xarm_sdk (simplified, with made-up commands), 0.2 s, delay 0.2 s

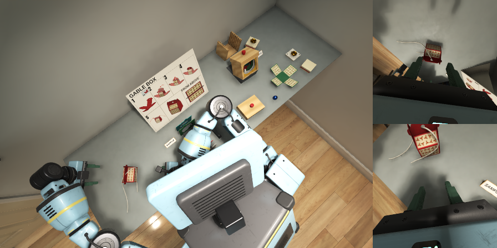R 433 83 898, 47 39 -79, 65 -76 1, 50. L 644 269 1014, -17 -19 -97, 66 -75 3, 60. Base. Camera 290 -23 1807, 23 -19 -95, -76 -65 -6
right.set_servo_cartesian([433.3, 82.7, 897.7, 179.5, -38.0, 40.7])
right.set_gripper_position(387)
left.set_servo_cartesian([644.2, 268.5, 1014.0, 178.0, 15.0, 40.7])
left.set_gripper_position(463)
base.move(0.0, 0.0, 0.0)

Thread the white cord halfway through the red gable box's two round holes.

finish()
